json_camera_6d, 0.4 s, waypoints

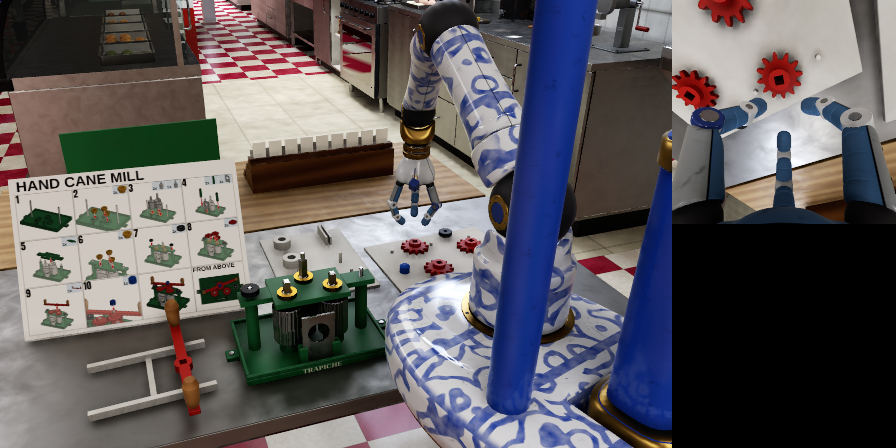R 179 -17 1408, 2 90 44, -78 -26 57, 43, tips 0 -30 146, 26 15 146, -25 14 146. Base. Camera 689, -1 -90 -44
{"arm": {"position": [0.179, -0.017, 1.408], "rotation": [-0.629, 0.348, -0.695, -0.777, -0.263, 0.572], "gripper": 0.043, "thumb": [0.000, -0.030, 0.146], "index": [0.026, 0.015, 0.146], "middle": [-0.025, 0.014, 0.146]}, "base": [0.000, 0.000, 0.000]}

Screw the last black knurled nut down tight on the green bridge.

{"arm": {"position": [0.256, -0.010, 1.444], "rotation": [-0.508, 0.392, -0.767, -0.861, -0.212, 0.462], "gripper": 0.043, "thumb": [0.000, -0.029, 0.146], "index": [0.026, 0.015, 0.146], "middle": [-0.025, 0.015, 0.146]}, "base": [0.000, 0.000, 0.000]}
